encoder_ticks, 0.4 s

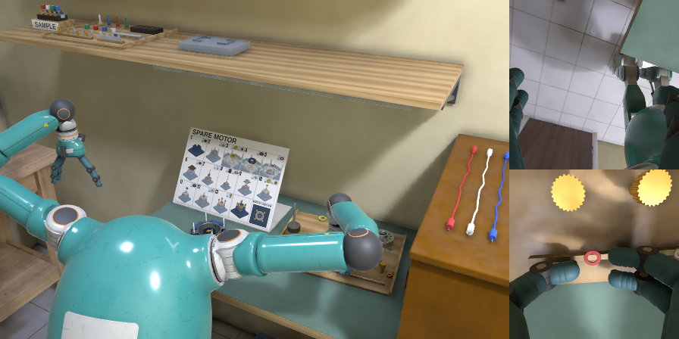R joints 110 127 -93 123 -79 77 -61, 334 -487 869, 0 -2 -100, -20 -98 2, 24, tips 0 -21 129, 12 20 131, -12 20 131. L joints 127 109 -56 121 -51 115 -37, 320 341 1095, 0 0 -100, 0 -100 0, 126, tips 0 75 145, 12 -74 147, -12 -74 147. Torso joints 376. Camera -834 -500 1815, 86 20 -46, 22 -98 0
3299,3496,989,3445,1144,2923,1359,24,0,-21,129,12,20,131,-12,20,131,3498,3287,1406,3430,1465,3361,1625,126,0,75,145,12,-74,147,-12,-74,147,376

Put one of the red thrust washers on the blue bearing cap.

3291,3492,981,3445,1139,2908,1360,24,0,-22,129,12,20,131,-12,20,131,3499,3284,1406,3429,1465,3362,1627,126,0,75,145,12,-74,147,-12,-74,147,376
